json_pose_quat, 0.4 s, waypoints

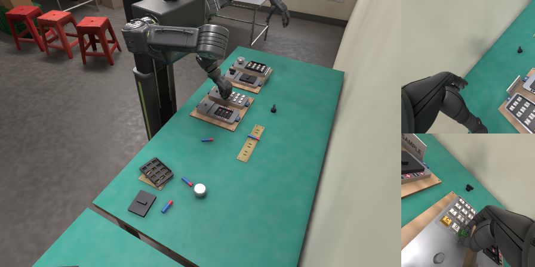R 315 53 42, 3 0 -100, 99 15 2, 4, tips 13 28 104, 14 50 105, 6 38 53, -8 36 47, -18 35 42. L 328 465 264, 0 0 -100, -100 0 0, 81, tips 13 10 103, 18 -89 104, 3 -90 105, -11 -90 102, -24 -88 86. Base. Camera 811 -768 763, -43 55 -72, 79 62 0
{"right": {"position": [0.315, 0.053, 0.042], "rotation": [0.011, 0.652, 0.758, 0.007], "gripper": 0.004, "thumb": [0.013, 0.028, 0.104], "index": [0.014, 0.050, 0.105], "middle": [0.006, 0.038, 0.053], "ring": [-0.008, 0.036, 0.047], "little": [-0.018, 0.035, 0.042]}, "left": {"position": [0.328, 0.465, 0.264], "rotation": [0.001, 0.707, -0.707, 0.000], "gripper": 0.081, "thumb": [0.013, 0.010, 0.103], "index": [0.018, -0.089, 0.104], "middle": [0.003, -0.090, 0.105], "ring": [-0.011, -0.090, 0.102], "little": [-0.024, -0.088, 0.086]}, "base": [0.000, 0.000, 0.000]}

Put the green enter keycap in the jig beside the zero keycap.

{"right": {"position": [0.315, 0.053, 0.046], "rotation": [0.012, 0.653, 0.757, 0.006], "gripper": 0.006, "thumb": [0.013, 0.027, 0.104], "index": [0.013, 0.052, 0.105], "middle": [0.006, 0.038, 0.054], "ring": [-0.008, 0.036, 0.048], "little": [-0.018, 0.035, 0.044]}}
